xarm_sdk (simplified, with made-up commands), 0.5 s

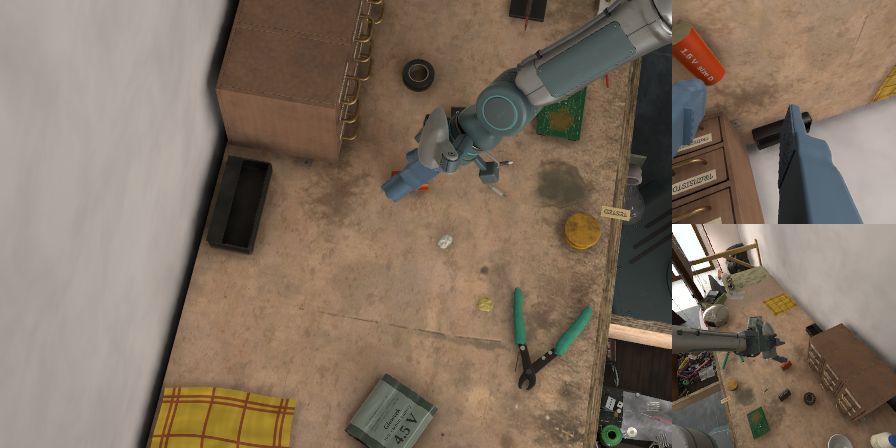R 303 623 118, 20 59 -78, -41 77 48, 68. Camera -223 1035 1644, 32 -19 -93, -55 -83 -2
arm.set_servo_cartesian([302.9, 622.9, 118.3, 148.2, 23.4, -165.9])
arm.set_gripper_position(642)

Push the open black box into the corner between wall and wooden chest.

arm.set_servo_cartesian([304.1, 733.0, 115.9, 152.1, 43.0, -163.1])
